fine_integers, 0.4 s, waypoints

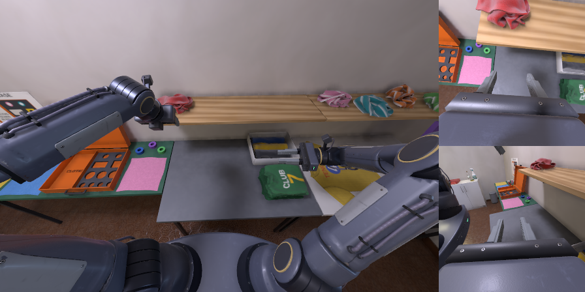R 424 -254 365, 19 95 -26, 98 -20 0, 36. L 478 199 495, 59 2 -81, 4 -100 0, 65. Base. Head 0 48. Camera 51 2 844, 67 0 -74, 0 -100 0
42427,-25356,36465,-15693,-12797,-11973,3597,47826,19857,49535,-29764,-617,-9662,6522,0,0,0,22,8368

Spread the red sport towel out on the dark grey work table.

42399,-25502,36460,-15683,-12781,-11981,3597,47829,19806,49549,-29726,-545,-9653,6522,-879,3223,87,45,8361
